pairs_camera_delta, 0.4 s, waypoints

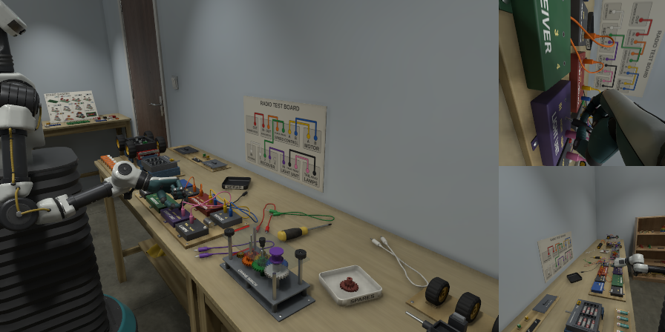R -225 138 1133, 67 70 -26, 62 -32 72, 0, tips 17 35 106, 19 56 108, 6 45 62, -10 44 55, -23 42 51. Base. Camera 533, -3 -95 -31

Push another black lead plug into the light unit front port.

position x=+2 y=+0 z=+0 rotation rx=+0.1 ry=+0.0 rz=+0.1 grip=+1 thumb thumb_x=+2 thumb_y=+11 thumb_z=-6 index index_x=+2 index_y=-11 index_z=-6 middle middle_x=+0 middle_y=+0 middle_z=+0 ring ring_x=-1 ring_y=+1 ring_z=-1 little little_x=+0 little_y=+0 little_z=+0
